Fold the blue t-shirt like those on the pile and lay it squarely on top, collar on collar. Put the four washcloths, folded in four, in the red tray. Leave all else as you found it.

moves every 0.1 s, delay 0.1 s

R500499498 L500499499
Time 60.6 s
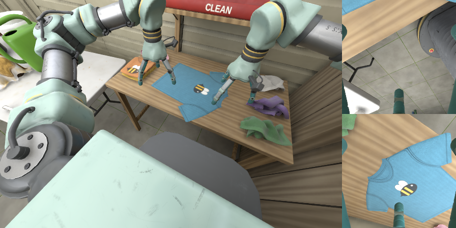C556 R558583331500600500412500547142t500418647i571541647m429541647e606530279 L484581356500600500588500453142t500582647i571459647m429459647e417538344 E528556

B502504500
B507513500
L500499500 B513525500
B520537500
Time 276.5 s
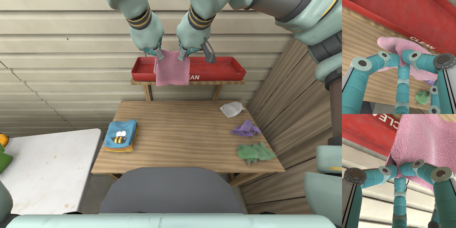C548 R512539362489574566401491494005t500490643i511504642m493506643e585514311 L486539362513574566551438559005t500513644i503495642m487501642e417484290 E500548

B500528500
B500542500
B500550500
B500551500
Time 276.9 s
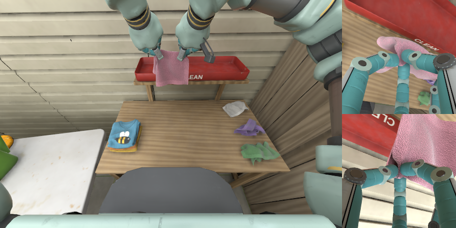C548 R511540362488574566401490493005t500490643i511504642m493506643e580514311 L485539362512574566551438560005t500513644i503495642m487501642e412485289 E500548

B500546500
B500536500
B500521500
hold
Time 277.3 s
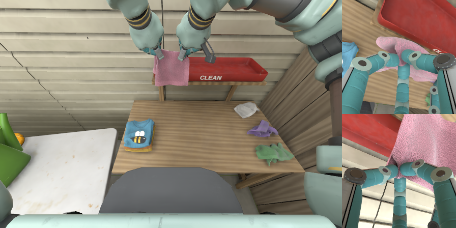C548 R513539362490574567400492494005t500490643i511504642m493506643e589514311 L487540362514574566550437559005t500513644i503495642m487501642e421484290 E500548

hold
hold
hold
hold
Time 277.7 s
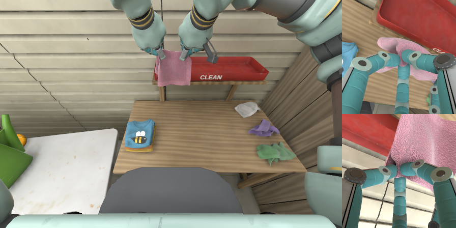C548 R513540362489574566401491494005t500490643i511504642m493506643e585515311 L487539362512574566551438559005t500513644i503495642m487501642e417484290 E500548

hold
hold
hold
hold
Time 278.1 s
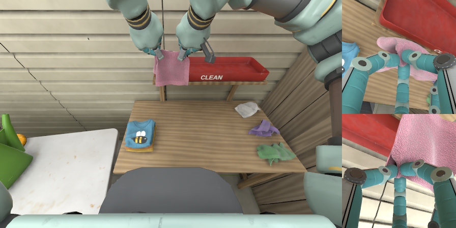C548 R512539362490574566401492494005t500490643i511504642m493506643e586514311 L486540362513574566550437559005t500513644i503495642m487501642e418484290 E500548

hold
hold
hold
hold
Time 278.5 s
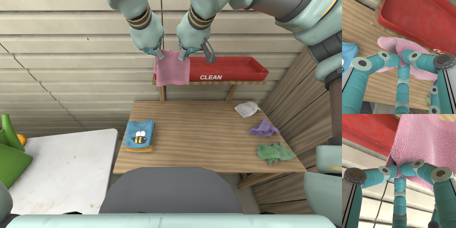C548 R512540362489574566401491494005t500490643i511504642m493506643e585514311 L486539362513574566551438559005t500513644i503495642m487501642e417484290 E500548

hold
hold
hold
R501498503501500500500 L501498503501500500500
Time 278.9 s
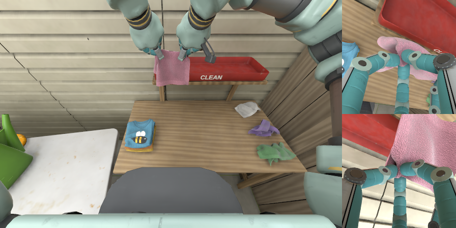C548 R512540362489574566401491494005t500490643i511504642m493506643e585514311 L486540362513574566551438559005t500513644i503495642m487501642e417484290 E500548

R501498508502500500500 L501498507502500500500
R500497515503500500500 L501497515503500500500
R500497521504500500500 L500497521504500500500
R501497528505500500500 L501497528505500500500
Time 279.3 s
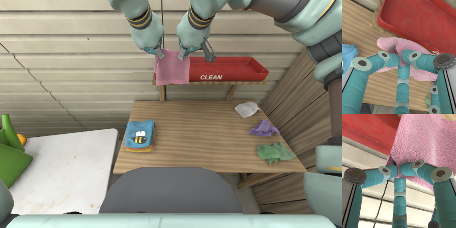C548 R512539364489573568401492493005t500490643i511504642m493506643e585515311 L486539364513573567551437559005t500513644i503495642m487501642e417485291 E500548

R501497532506500500500 L501497532506500500500
R502497535507500500500 L501497535507500500500
R501497535507500500500 L501497536507500500500
R501498536507500500500 L501498536507500500500
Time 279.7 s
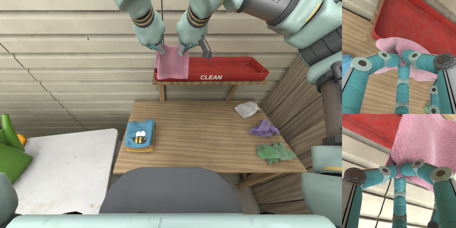C548 R513538374489569571401492493004t500490643i511504642m493506643e584517313 L487539374513569571550433555005t500513644i503495642m487501642e420488295 E500548

R501499535507500500500 L501498535507500500500
R501499536507500500500 L500499535507500500500
R501499536507500500500 L500499536507500500500
R501499536506500500500 L500499536506500500500
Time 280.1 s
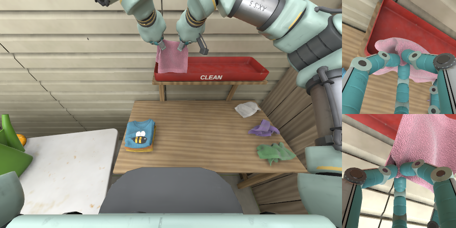C548 R513538386489564576401493492004t500490643i511504642m493506643e581521315 L487538386513564576550430550005t500513644i503495642m487501642e423492300 E500548

R500500536506500500500 L500500536506500500500
R500502536505500500500 L500501536505500500500e516518518
R500503536506500500500e484511508 L501503537505500500500
R500505536505500500500e484507506 L501505537505500500500
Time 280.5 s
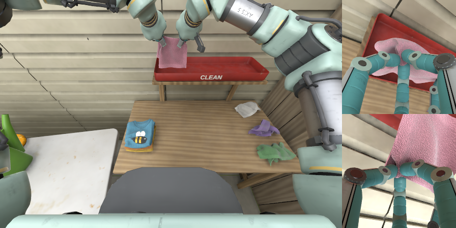C548 R513539399489559580401493491004t500490643i511504642m493506643e577525317 L487539399513559580550427546005t500513644i503495642m487501642e426497305 E500548

R501505536506500500500 L500505537506500499500
R501506536505500500500 L500507536506500500500
R501508535505500500500 L499508535506500500500
R501509534505500500500m530481470 L500509534505500500500
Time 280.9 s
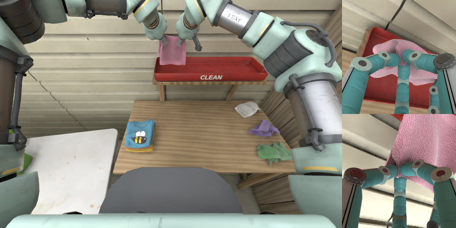C548 R513541411489555583401494491004t500490643i511504642m493506643e573527319 L487541411513555583550424542005t500513644i503495642m487501642e431503310 E500548

R500510533506500500500 L500509533505500500500
R501512531505500500500 L500511531505500500500
R500514529505500500500 L500514529505500500500
R501516525 L500517525505500500500
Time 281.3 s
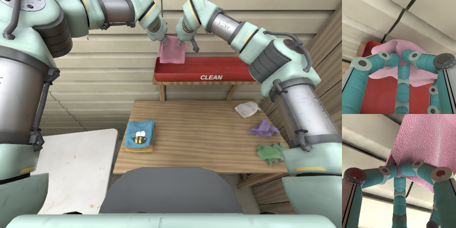C548 R513544422489551585401494490004t500490643i511504642m493506644e566533321 L488544423513551585550423538005t500513644i503495642m487501642e437511315 E500548

R500518522504501500500 L500518521
R500516516 L500516516503500500500
R500513511 L500512511
R500507505502500500500 L500507505
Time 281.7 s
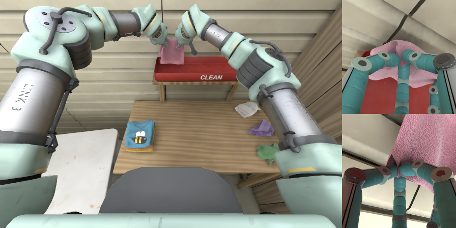C548 R514550431489548587401495491004t500490643i511504642m493506644e560538323 L488550431513548587550421535005t500513644i503495642m487501642e442520319 E500548

hold
hold
hold
hold
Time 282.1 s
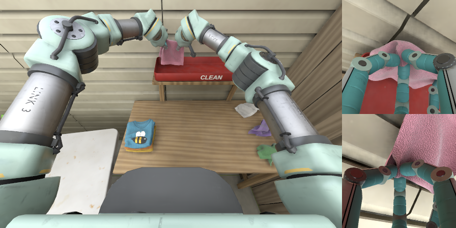C548 R513552433489547588401495491004t500490643i511504642m493506644e559540323 L488552433514547587550421535005t500513644i503495642m487501642e443522320 E500548

hold
hold
hold
L499499496
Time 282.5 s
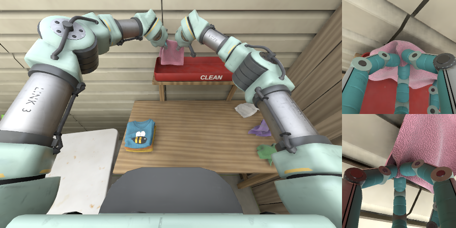C548 R514552433489546588401495491004t500490643i511504642m493506644e559540323 L488552433514547587550421535005t500513644i503495642m487501642e443522320 E500548

hold
L499498496
hold
hold
hold
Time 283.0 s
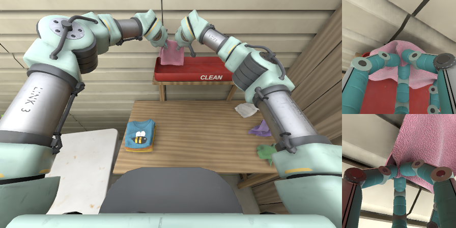C548 R513552433489546588401495491004t500490643i511504642m493506644e559540323 L488552433514547587550421535005t500513644i503495642m487501642e443522320 E500548

R501500497 L500501497
R501502497 L500503496
R501506496 L501507495
R502509495500500501500e503504500 L501510494
R501512493e505503500 L501512492
